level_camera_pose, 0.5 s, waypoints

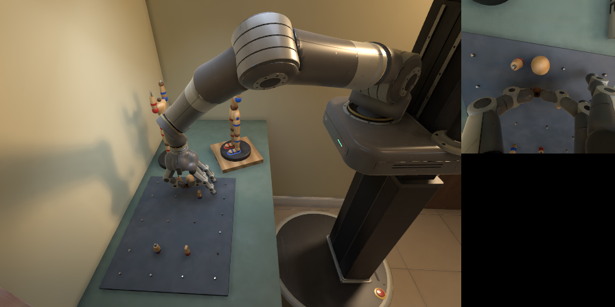R -188 648 608, 0 100 0, 100 0 3, 11, tips 0 -20 158, 30 99 175, 0 14 160, -30 99 175. Base. Camera 692, -2 63 78, 100 4 0
R453662402500600500600500503011t500500500i500500500m500500500r500500500 B500500500

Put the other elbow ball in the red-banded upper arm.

R448642411500600500600500503000t500505498i500496501m500493497r500497501 B500500501
